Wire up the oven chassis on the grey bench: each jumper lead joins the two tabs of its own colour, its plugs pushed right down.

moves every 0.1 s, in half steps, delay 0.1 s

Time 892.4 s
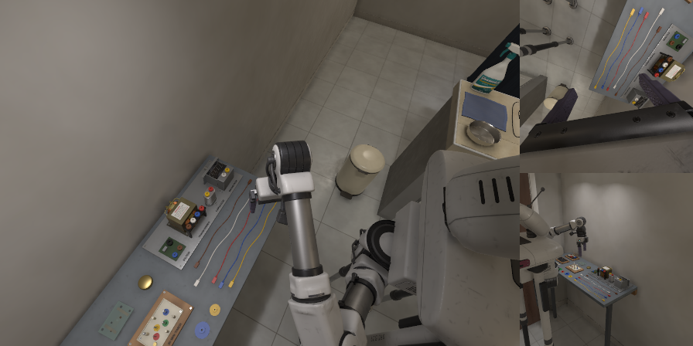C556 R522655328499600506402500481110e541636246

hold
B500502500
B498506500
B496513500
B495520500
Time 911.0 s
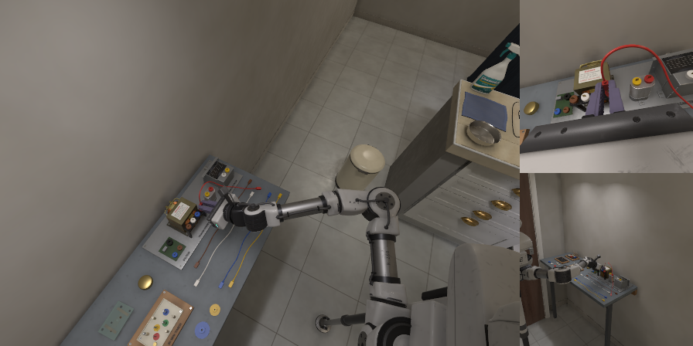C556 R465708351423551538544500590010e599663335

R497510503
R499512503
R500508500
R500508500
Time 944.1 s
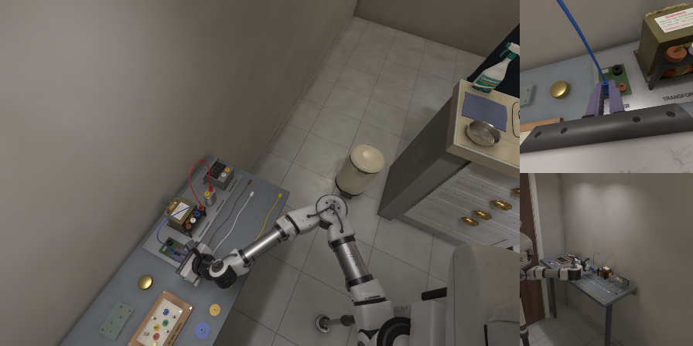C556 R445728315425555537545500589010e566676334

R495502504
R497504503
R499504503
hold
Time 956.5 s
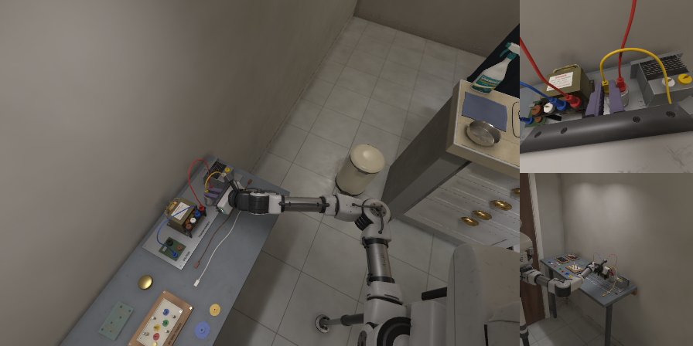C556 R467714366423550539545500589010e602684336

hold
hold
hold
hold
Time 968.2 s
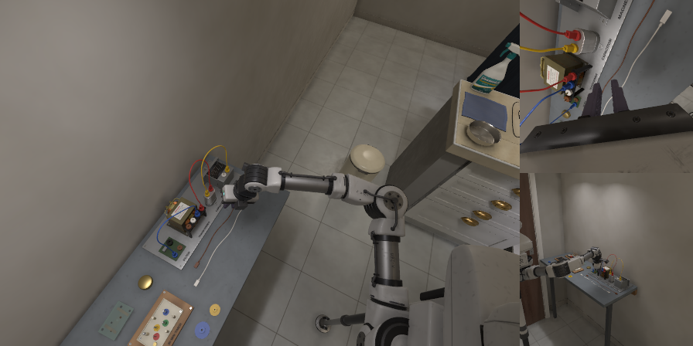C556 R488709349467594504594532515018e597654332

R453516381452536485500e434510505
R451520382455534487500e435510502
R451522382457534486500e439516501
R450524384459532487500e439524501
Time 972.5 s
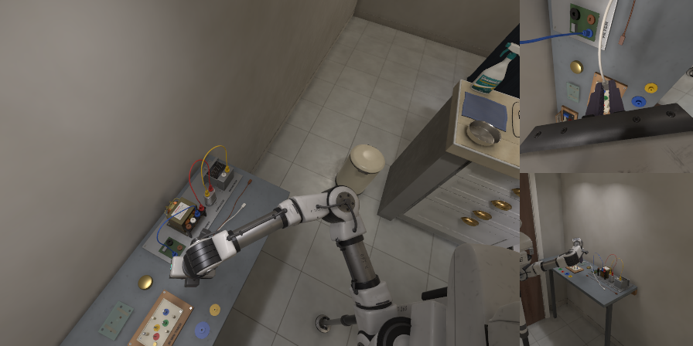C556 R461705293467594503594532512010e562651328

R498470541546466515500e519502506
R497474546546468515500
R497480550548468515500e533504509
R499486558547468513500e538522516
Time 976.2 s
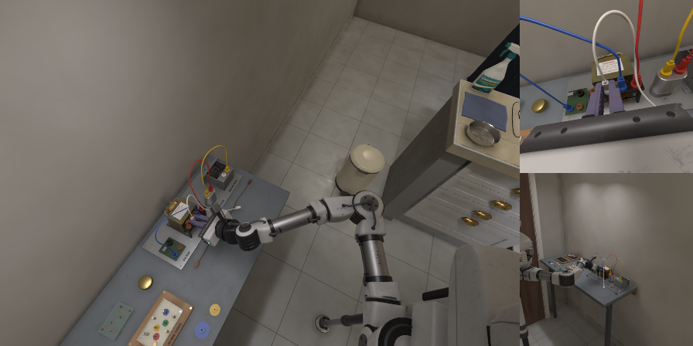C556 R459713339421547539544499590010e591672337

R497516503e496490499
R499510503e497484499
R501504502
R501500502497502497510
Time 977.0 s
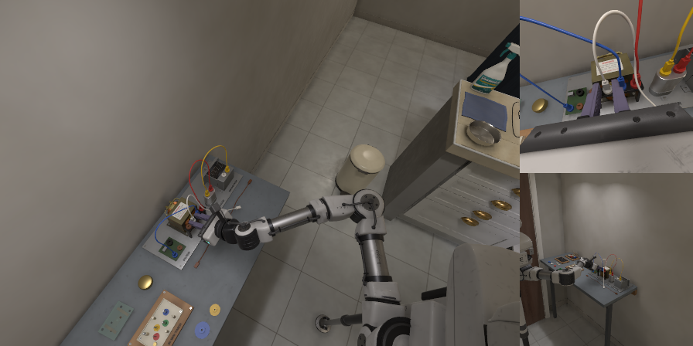C556 R459713340422549539545500589015e591670337

hold
hold
R500500500
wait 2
R516494492
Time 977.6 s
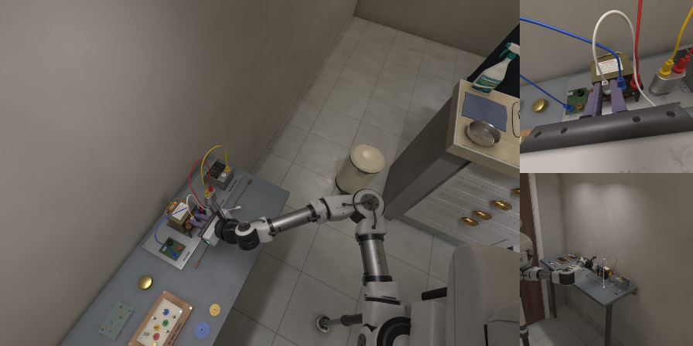C556 R459713340422549540545500589015e591670337

R534486483499498498500
R549478478498496488500e538442488
R558476477495492474503e534400477
R555478487494486460500e523386468
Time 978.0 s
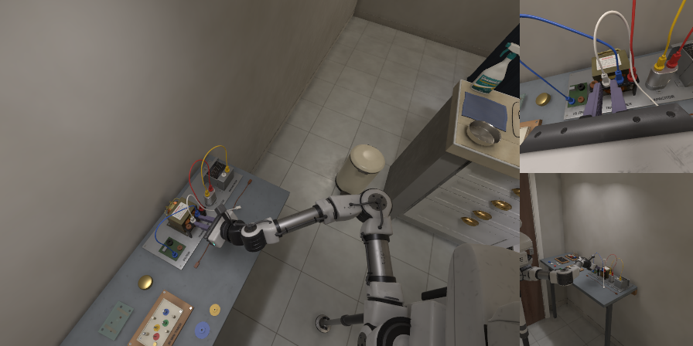C556 R465710337423552538544499590015e596665336

R550484497492482448500e506420475
R543488512490480442500e489476493
R541492519488478438500e472506506
R538496529488478436500e449504506
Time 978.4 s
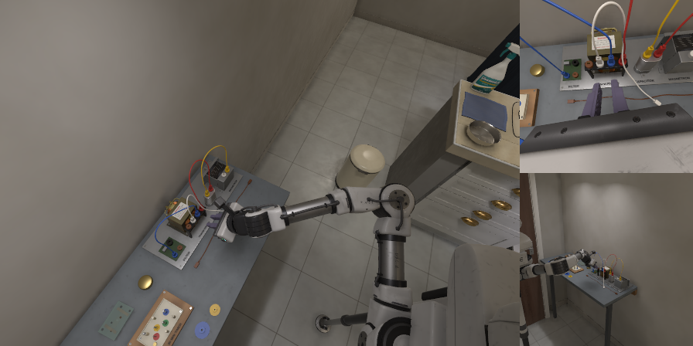C556 R476706336442576527532490594018e599650331

R536498536488478438500e434510507
R534504547488478438500e423512504
R533510556490478438500
R531514563490478438500
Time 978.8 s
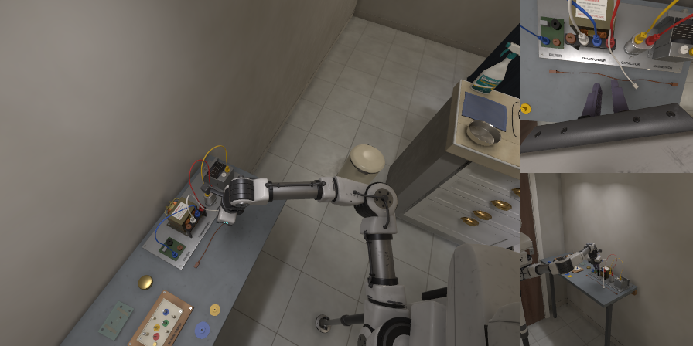C556 R484706344477596513511489599018e587652333

R531518568492480437500
R528528573492480441500e388506479
R525538570494482447500e394518477
R520542555497488463500e424528485
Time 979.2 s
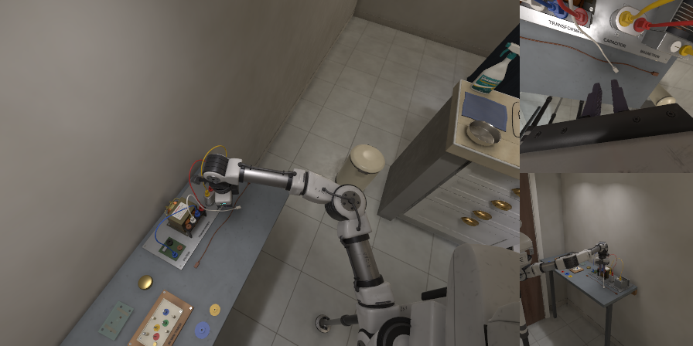C556 R490710357519598505492497600018e566653330

R512546534500494481500e460530495
R507532519502498493500
hold
R499502503
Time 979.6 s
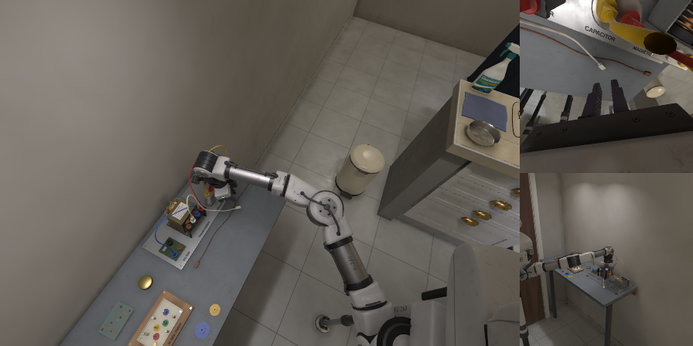C556 R493717365535593504486501599018e555658328

hold
R501502502
R508514497501492502500
R515528495500482506500
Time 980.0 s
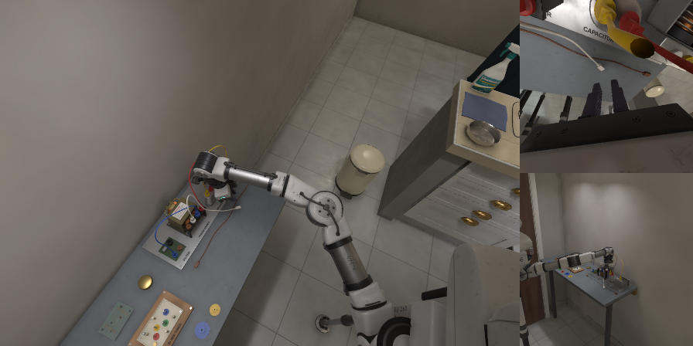C556 R493718366535593505485501599018e555658328

R519542493498470511500
R515554495497462514500
R509560497498468511500
R505560496498478507500e523518511
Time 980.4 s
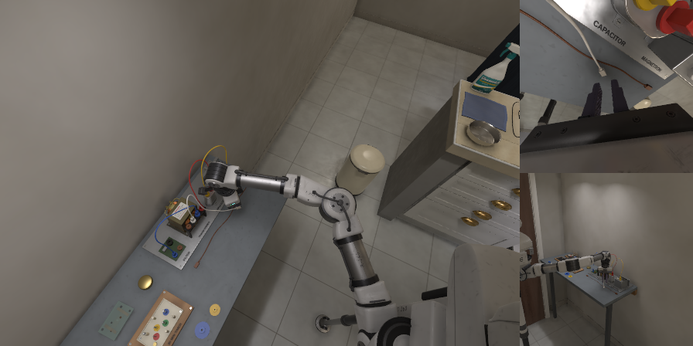C556 R496728364526596510464500593018e565660332

R502550499
R502538499
R500524500
R500516500
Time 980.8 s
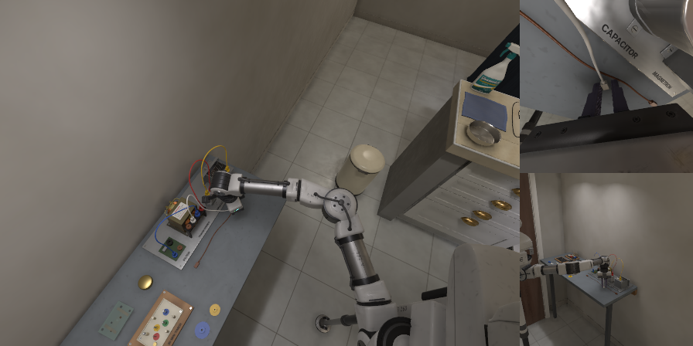C556 R497737364523597511458500591018e569664334

hold
hold
R501506502
R501504502500500500482
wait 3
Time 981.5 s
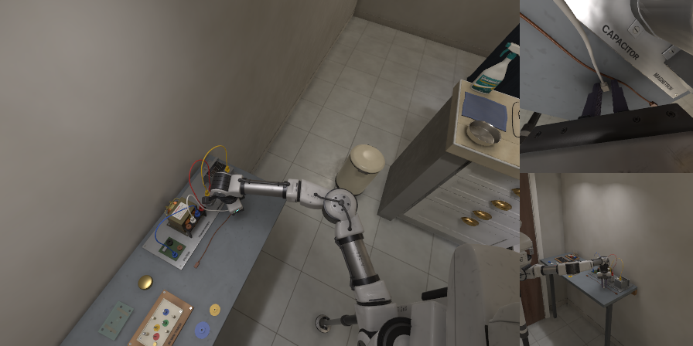C556 R497738364523597512457499590018e569665334

R500504500
hold
R502500499
R502488499498500501500
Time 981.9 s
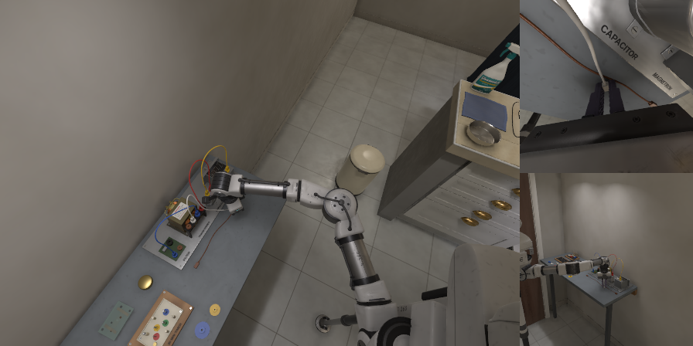C556 R497738364523597512458499591010e569664334

R502474499499502504500
R503456503500508517500
R503448509501514532500
R503446514501520544500e587482507
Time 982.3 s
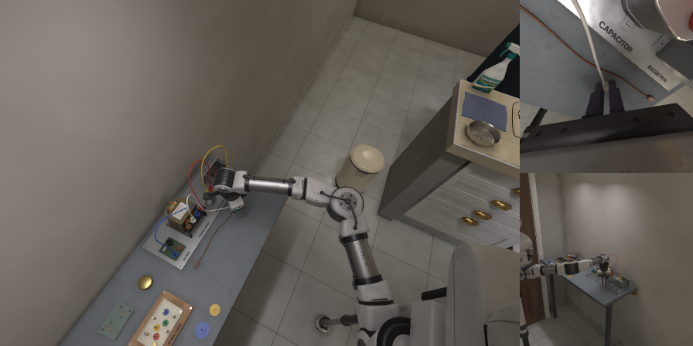C556 R497731364515598511461496592010e572662334

R502448516499522549500e597488503
R500448519499522551500e600500500
R499452520500524553500e595512498
R495456523500524553500e590522495
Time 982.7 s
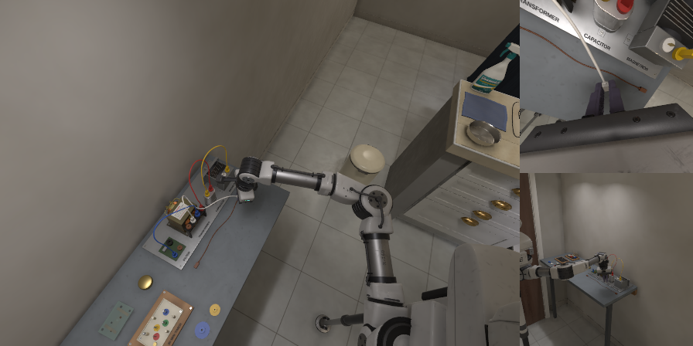C556 R497720368482598512480485597010e591660335

R494458525500524553500e583530494
R491462527500522553500e572538493
R487466528502522552500e565544491
R484470531501524551500e554546491
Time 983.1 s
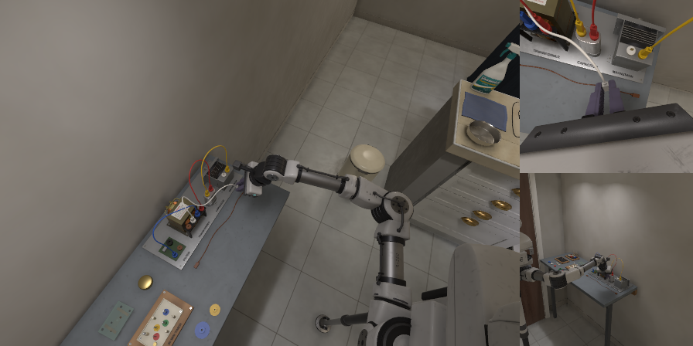C556 R495712373449584518503481598010e608666334

R482472532499524551500e544554493
R478478533500524553500e535560492
R474482535502524552500
R470492536502524552500
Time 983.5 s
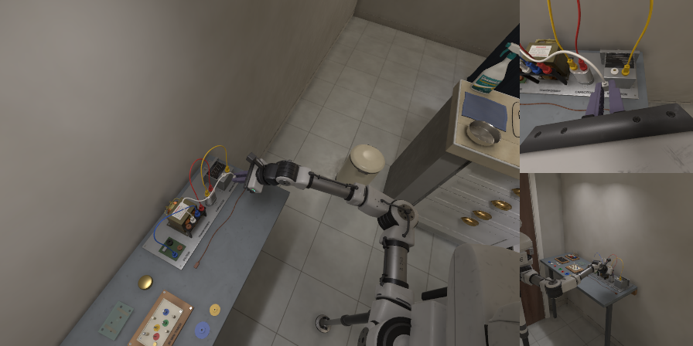C556 R491707379426561530527487595010e618676332

R467494537502522552500
R465508534500518542500
R466516529500514530500
R475522520502508516500
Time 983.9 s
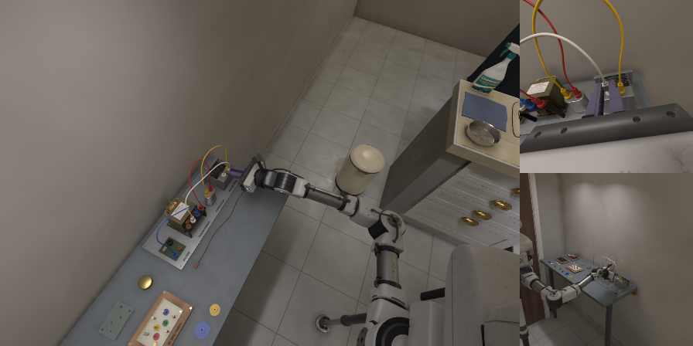C556 R484706387416534541543498590010e618694331

R485524512
R494514506
hold
hold
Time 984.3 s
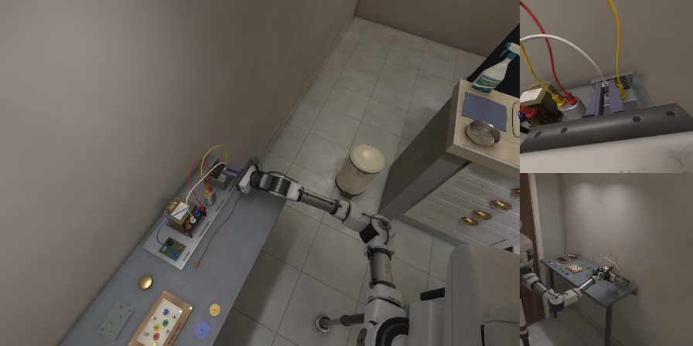C556 R481710389415530544545499589010e614703331

hold
R497502497
R494504496
R494506496
R497508499
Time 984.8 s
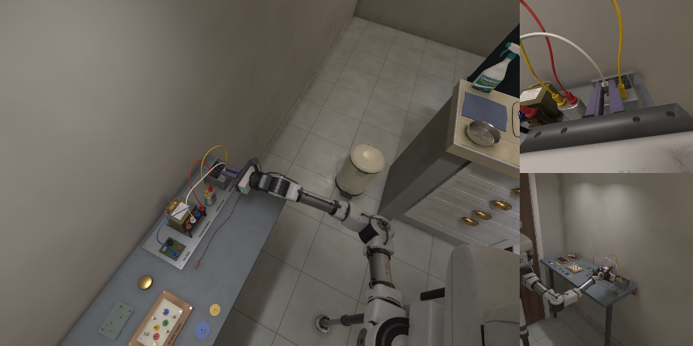C556 R480710388415530544545499589010e613704331

R500508500
R500508500
R500508500
R500508500
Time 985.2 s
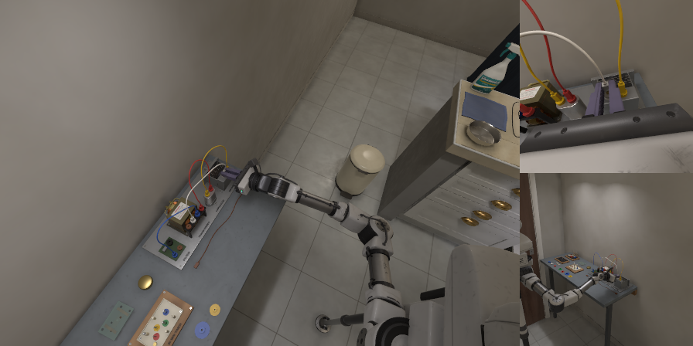C556 R480712388415530543545499589010e613705330

R500506500
R500508500
hold
hold
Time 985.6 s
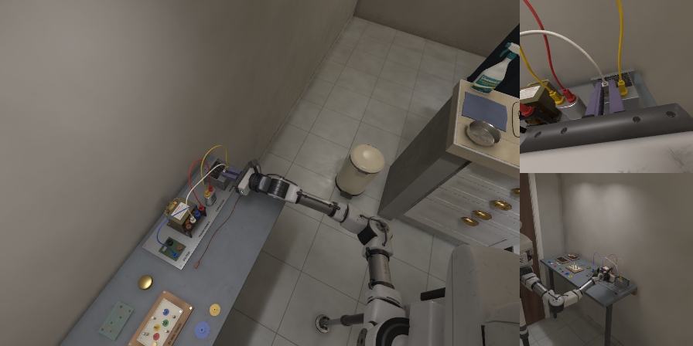C556 R480712388415529544545499589010e613706330

R502508499
R504508499
R504508499
hold
R498504501
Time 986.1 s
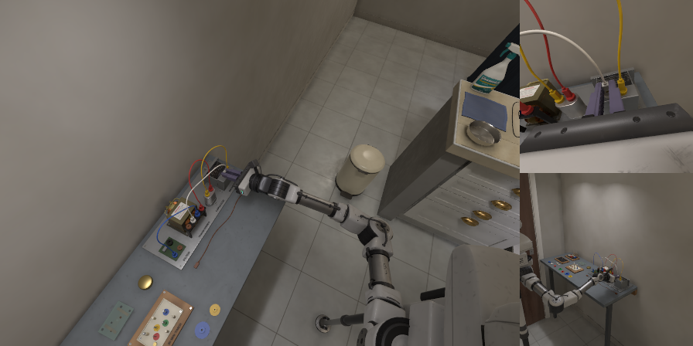C556 R480713388415529544545499589010e614706330

R495504504
hold
R495504504
R497504503
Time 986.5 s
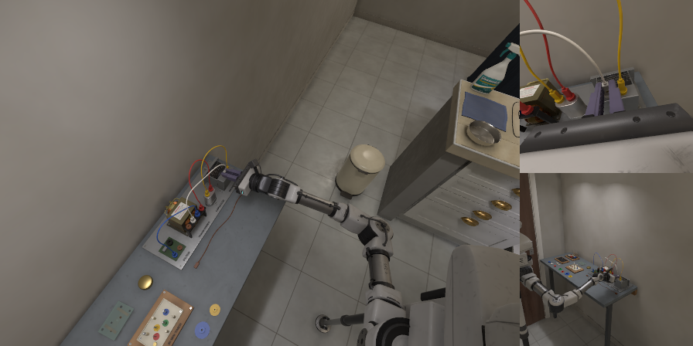C556 R480713388415530543545499589010e613706330

R498506501
hold
hold
R498512501
R499518503
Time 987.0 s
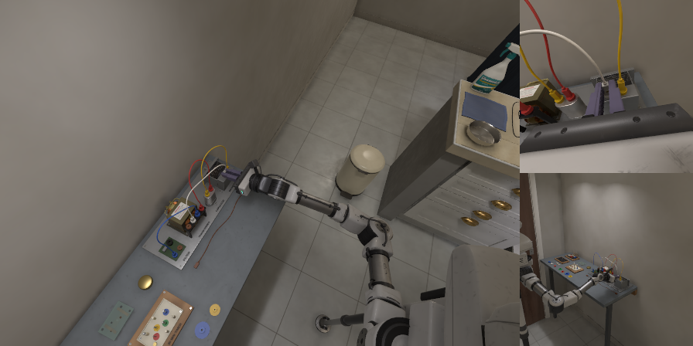C556 R480713388415529544545499589010e613707330

R497524503
R495526504
R495526504
R495528504
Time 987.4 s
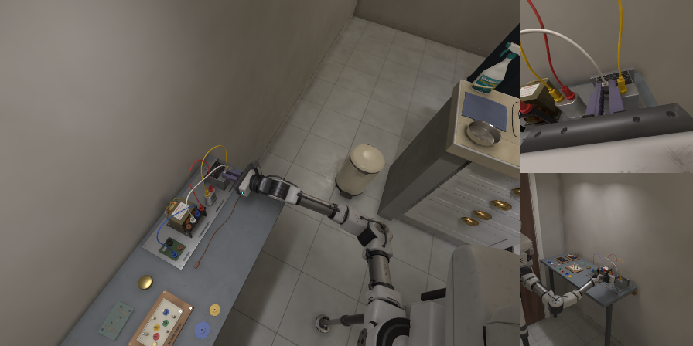C556 R480713388414528544545499589010e613708329

hold
R495526504
R497520503
R499514503
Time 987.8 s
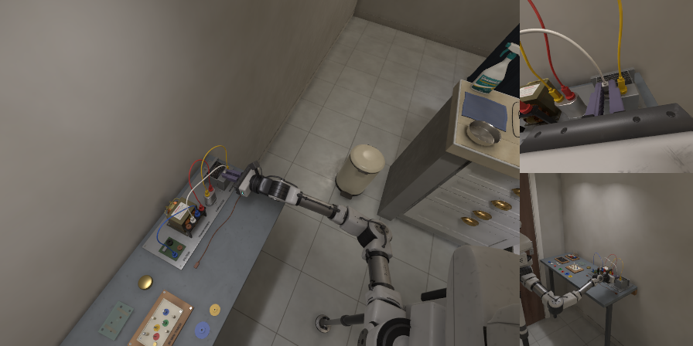C556 R480713388414527544545499589010e613709329

R499510503
R501506502497500497510
R501506502497500497505
hold
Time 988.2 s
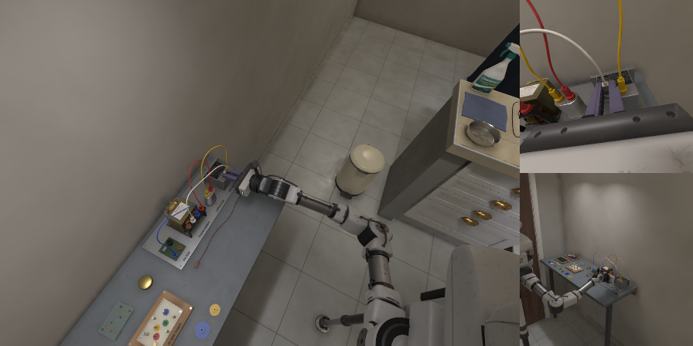C556 R480714388415529543545500589010e614708330

R498500501
hold
hold
hold
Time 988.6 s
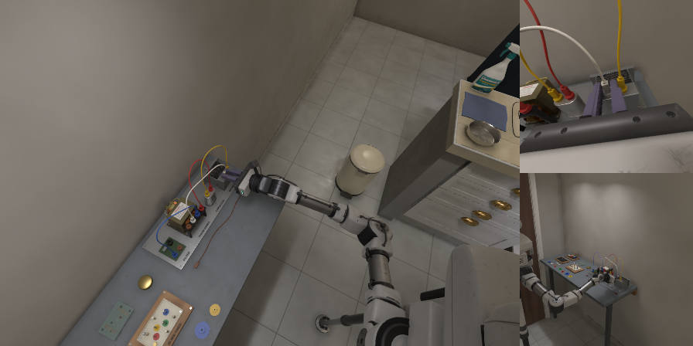C556 R480714388415530543545500589015e613707330

hold
hold
hold
R499502498
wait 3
R500494500
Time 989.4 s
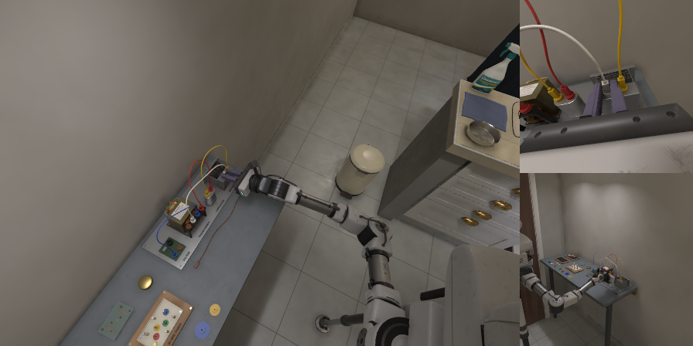C556 R480714388415530543545500589015e613707330

R500488500500500500485
hold
hold
hold
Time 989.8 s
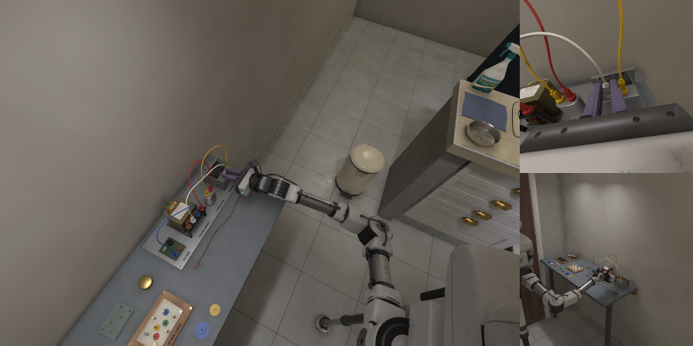C556 R480713388415530543545500589015e613706330

hold
hold
hold
R498508501
R496516501
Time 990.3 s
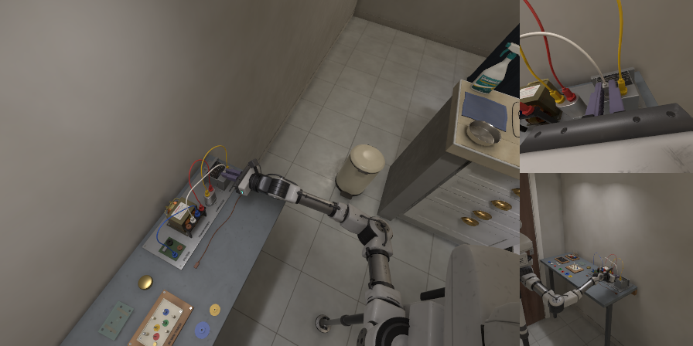C556 R480713388415530543545500589010e613706330

R496522501
R494528502
R494530502
R492532503
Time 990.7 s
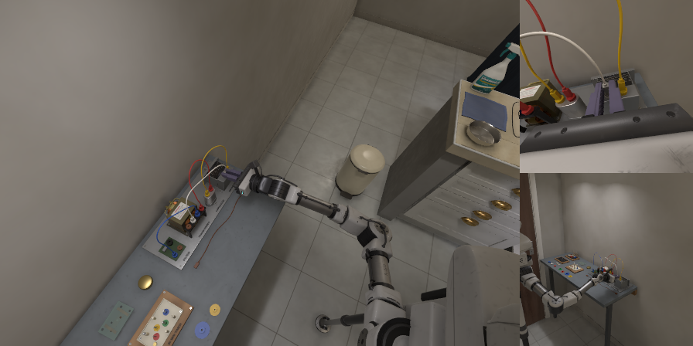C556 R480713388414527544545499589010e613708330

hold
hold
R494524502e497482503
R496518501e499480503
R498512501e499484503
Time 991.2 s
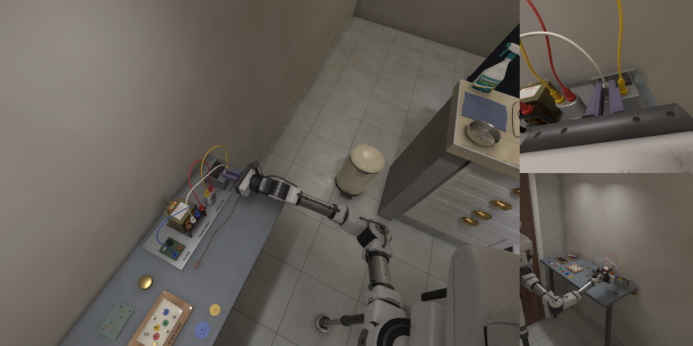C556 R480713388414527544545500589010e613708329

R498508501496500495510
R498506501497500497505
hold
hold
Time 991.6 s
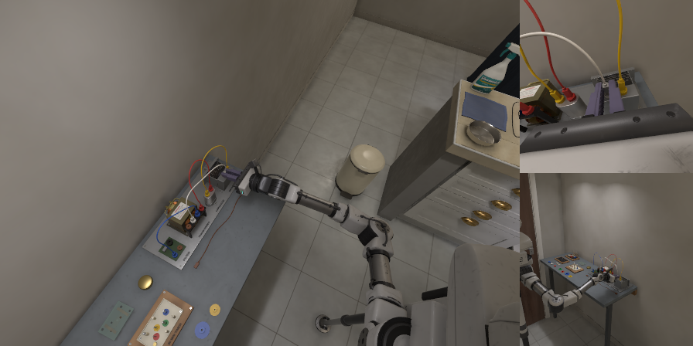C556 R480713388415529543545500589010e613706330

hold
hold
R502500499
hold
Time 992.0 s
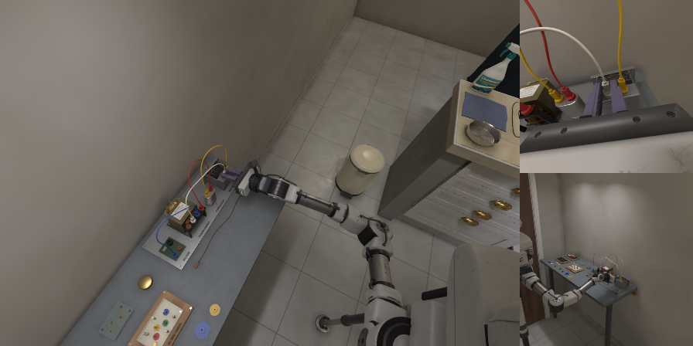C556 R480713388415530543545500589015e613706330

hold
hold
R500496500
R500494500500500500485
hold
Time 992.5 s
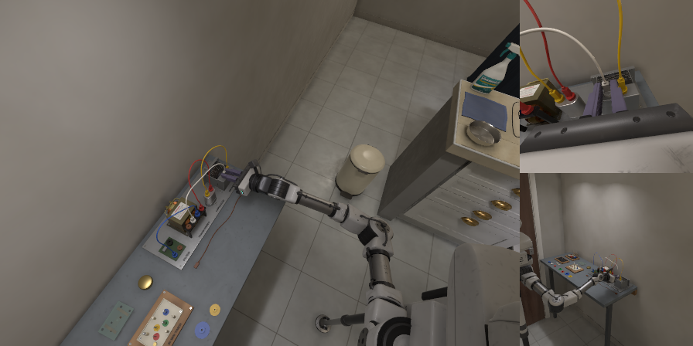C556 R480713388415530543545500589015e613706330

hold
hold
hold
hold
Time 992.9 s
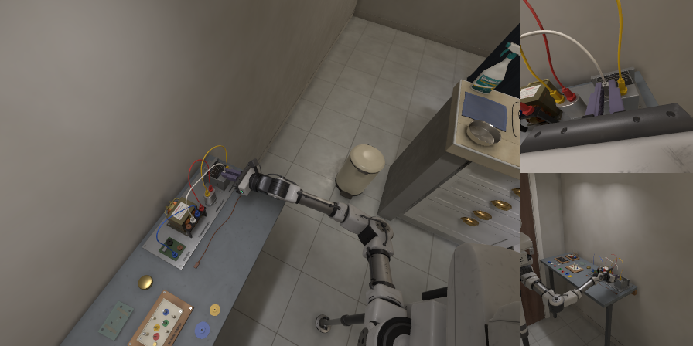C556 R480713388415530543545500589010e613705330

hold
R498508501
R496518501
R494524502
R494530502
R492534503
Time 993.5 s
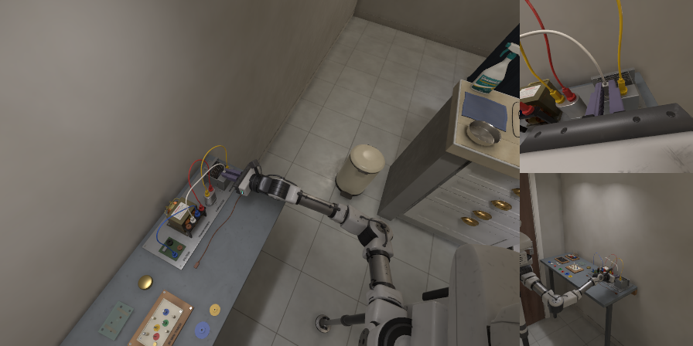C556 R480713388414528543545500589010e613707329

hold
hold
hold
R496520501
R498512501
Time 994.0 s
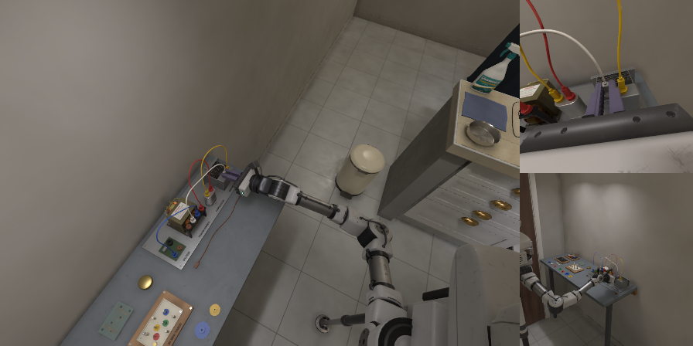C556 R480714388414527543545500589010e613708329

R498506501
R499500498499500496510
R499500498499500496505
hold
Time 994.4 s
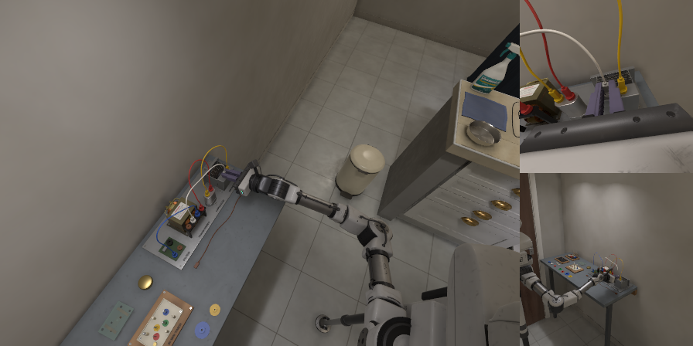C556 R480714388415530543545500589010e613707329

hold
hold
hold
hold
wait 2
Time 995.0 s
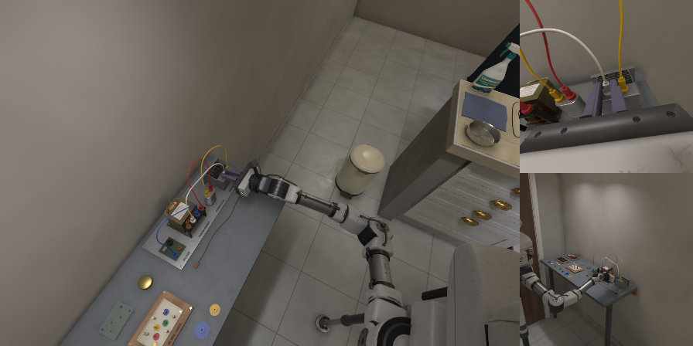C556 R480714388415531543545500589015e613706330

hold
R500498500501500502485
hold
R500500500500500500500
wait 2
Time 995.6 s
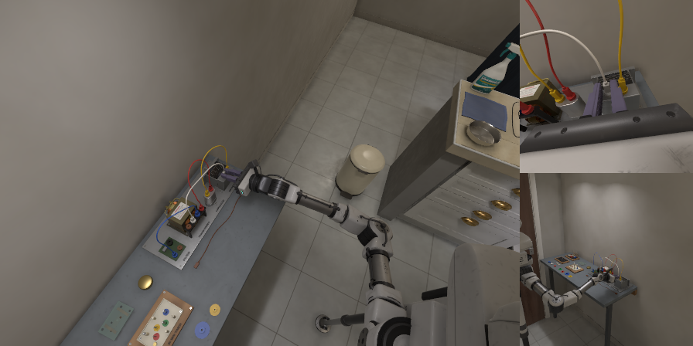C556 R480713388415530543545500589012e613706330

hold
R498502501
R498508501
R496514501
R494520502
R494524502
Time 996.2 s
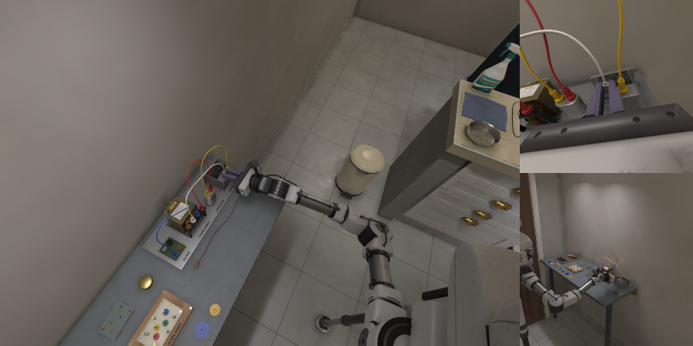C556 R480713388415529543545500589010e613707329

R494526502
hold
R492528503
R492526503
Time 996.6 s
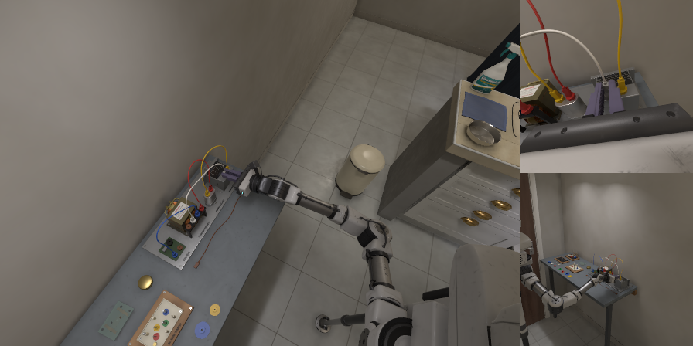C556 R480713388414528544545500589010e613708329

R494518502
R496510501
R498506501
R498502501497500497510
R497502499499500498505
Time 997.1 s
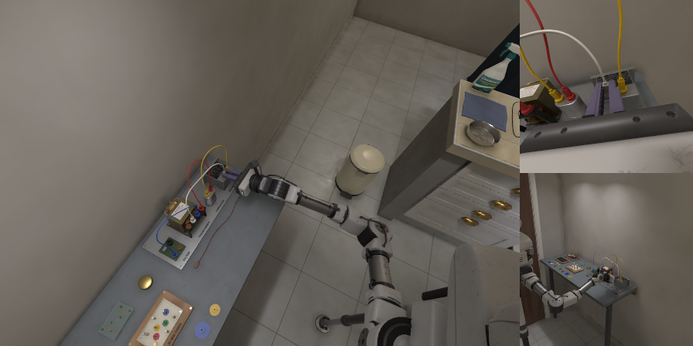C556 R480713388415529543545500589010e613707329

hold
hold
hold
hold
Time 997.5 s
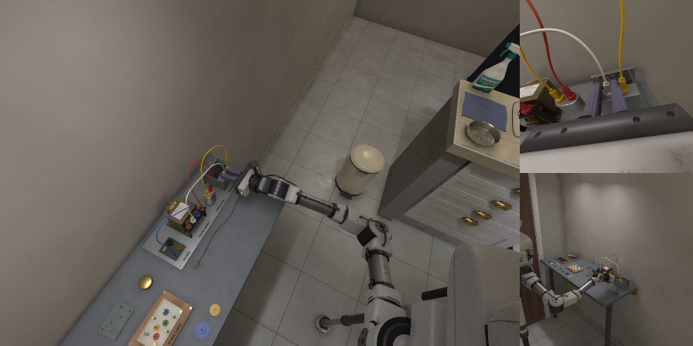C556 R480714388415530543545500589015e613707329

hold
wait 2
R502500499495500491500e500466511
R502498499489500481500
R500498500487500477500
